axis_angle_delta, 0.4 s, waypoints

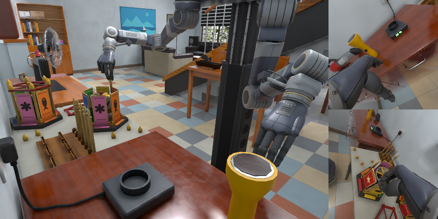R 403 -415 952, 2 3 -100, 64 76 3, 0, tips 15 44 124, 24 52 125, 6 51 125, -10 41 60, -21 41 55. L 350 379 894, 0 0 -100, -100 0 0, 96, tips 15 12 123, 21 -106 124, 4 -106 125, -13 -107 122, -28 -104 102. Base. Camera 829 547 1181, -59 -72 -37, -78 63 1

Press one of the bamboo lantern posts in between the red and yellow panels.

right position: 0.0 0.0 -0.2; rotation: -0.14 -0.51 -0.85 0.1; gripper: 0.1; thumb: 0.0 0.3 -0.1; index: -0.1 -0.3 -0.1; middle: 0.0 -0.1 -0.1; ring: 0.0 0.0 0.0; little: 0.0 0.0 0.0
left position: 0.0 0.0 0.0
base: 0.0 0.0 0.0
